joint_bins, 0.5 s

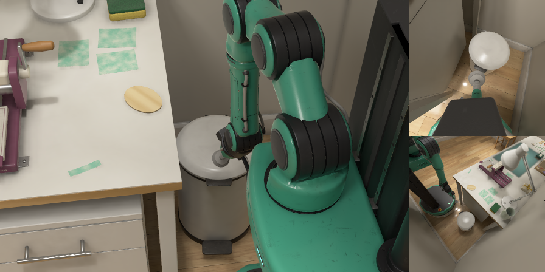R joints 80 49 47 91 0 -37 -15, 132 -395 558, 9 -49 -87, -91 -39 13, 40. Torso joints 622. Camera 326 676 1880, -9 -65 -75, -99 14 0

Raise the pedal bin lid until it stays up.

130 220 119 44 129 110 174 255 128
